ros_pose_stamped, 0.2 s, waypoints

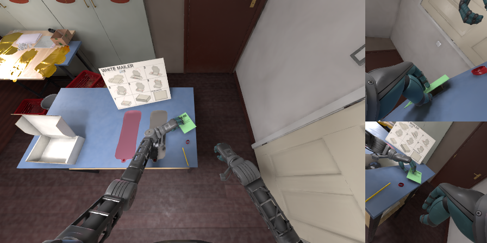R 359 -198 901, 6 2 -100, 97 24 6, 16, tips 15 31 125, 21 63 125, 4 62 126, -13 63 121. L 582 10 805, 40 -62 -67, -36 57 -74, 16, tips 15 -31 124, 21 -62 126, 4 -62 125, -13 -63 121. Base. Head 0 64. Camera 222 0 1595, 44 0 -90, 0 -100 0
right_pose: {position: {x: 0.3593, y: -0.1984, z: 0.9008}, orientation: {x: 0.615, y: 0.788, z: 0.025, w: 0.016}}
right_gripper: {position: 0.0161}
right_thumb: {thumb_x: 0.0150, thumb_y: 0.0312, thumb_z: 0.1247}
right_index: {index_x: 0.0206, index_y: 0.0626, index_z: 0.1252}
right_middle: {middle_x: 0.0038, middle_y: 0.0620, middle_z: 0.1256}
right_ring: {ring_x: -0.0128, ring_y: 0.0630, ring_z: 0.1213}
left_pose: {position: {x: 0.5822, y: 0.0097, z: 0.8048}, orientation: {x: -0.253, y: 0.878, z: -0.388, w: 0.115}}
left_gripper: {position: 0.0156}
left_thumb: {thumb_x: 0.0152, thumb_y: -0.0313, thumb_z: 0.1242}
left_index: {index_x: 0.0207, index_y: -0.0619, index_z: 0.1256}
left_middle: {middle_x: 0.0042, middle_y: -0.0619, middle_z: 0.1249}
left_ring: {ring_x: -0.0130, ring_y: -0.0629, ring_z: 0.1215}
base: {forward: 0.0000, left: 0.0000, turn_left: 0.000}
head: {pan: -0.001, tilt: 1.115}

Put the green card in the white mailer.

right_pose: {position: {x: 0.3593, y: -0.1985, z: 0.9009}, orientation: {x: 0.615, y: 0.788, z: 0.025, w: 0.016}}
right_gripper: {position: 0.0163}
right_index: {index_x: 0.0211, index_y: 0.0624, index_z: 0.1252}
right_middle: {middle_x: 0.0046, middle_y: 0.0627, middle_z: 0.1252}
right_ring: {ring_x: -0.0128, ring_y: 0.0632, ring_z: 0.1211}
left_pose: {position: {x: 0.5820, y: 0.0098, z: 0.8051}, orientation: {x: -0.254, y: 0.878, z: -0.388, w: 0.115}}
left_gripper: {position: 0.0141}
left_thumb: {thumb_x: 0.0152, thumb_y: -0.0338, thumb_z: 0.1242}
left_index: {index_x: 0.0207, index_y: -0.0589, index_z: 0.1256}
left_middle: {middle_x: 0.0042, middle_y: -0.0600, middle_z: 0.1249}
left_ring: {ring_x: -0.0130, ring_y: -0.0604, ring_z: 0.1215}
base: {forward: 0.0000, left: 0.0001, turn_left: 0.000}
